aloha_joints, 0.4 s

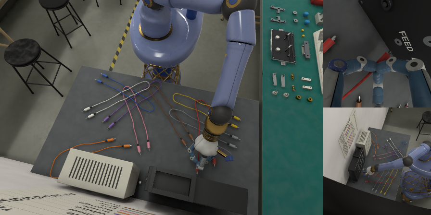R joints -67 66 -46 89 49 16 72, 614 306 52, 57 -4 -82, 35 -89 29, 0, tips 0 -9 133, 5 3 130, -7 6 134. Torso joints 573. Base. Camera 727 165 809, -39 -7 -92, -22 98 2
[-1.177, 1.153, -0.798, 1.551, 0.853, 0.279, 1.249, 0.00, 0.000, -0.009, 0.133, 0.005, 0.003, 0.130, -0.007, 0.006, 0.134, 0.573, 0.000, 0.000, 0.000]

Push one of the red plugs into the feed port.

[-1.161, 1.167, -0.795, 1.526, 0.852, 0.286, 1.250, 0.00, 0.000, 0.002, 0.125, -0.005, -0.003, 0.122, 0.007, -0.004, 0.121, 0.573, 0.000, 0.000, 0.000]
